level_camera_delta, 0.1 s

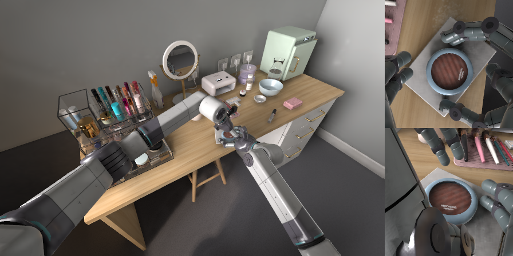R 145 597 546, -44 39 81, 84 -12 52, 83, tips 0 -51 146, 12 49 147, -12 49 147. L 146 574 551, 39 85 35, 57 8 -82, 96, tips 0 57 145, 12 -55 147, -12 -56 146. Camera 622, -4 70 71, 100 5 0

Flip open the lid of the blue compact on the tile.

R500501500500500500499t500501500i500509500m500492500 L500500500500500500501t500500500i500500500m500499500
